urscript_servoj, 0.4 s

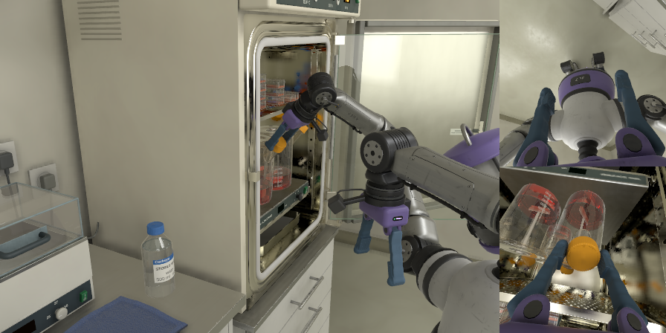R joints 24 133 12 91 -80 100 52, 315 -578 308, 37 -54 -76, 82 57 -1, 49. L joints 150 2 -98 78 -30 98 -104, 304 -52 209, 0 0 -100, 0 -100 0, 100. Torso joints 43. Camera 710 555 607, -25 -92 -30, -96 27 -1
servoj([0.4200, 2.3189, 0.2046, 1.5911, -1.3899, 1.7416, 0.9031]) # right
rq_move(130) # right
servoj([2.6191, 0.0306, -1.7124, 1.3535, -0.5267, 1.7142, -1.8158]) # left
rq_move(0) # left
set_torso([0.043])

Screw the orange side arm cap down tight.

servoj([0.4244, 2.3143, 0.2040, 1.5904, -1.3850, 1.7352, 0.9373]) # right
rq_move(81) # right
